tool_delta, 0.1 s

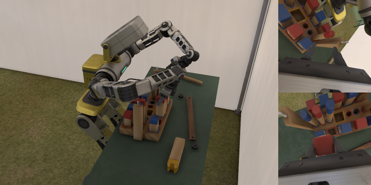R 116 924 1248, -35 93 14, 37 0 93, 45. L 173 918 1514, -65 74 20, -31 -48 82, 52. Base. Camera 1162, 0 57 82, 100 0 0

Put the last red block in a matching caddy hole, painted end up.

R506530543502500494487 L466528502504498456500 B500500500
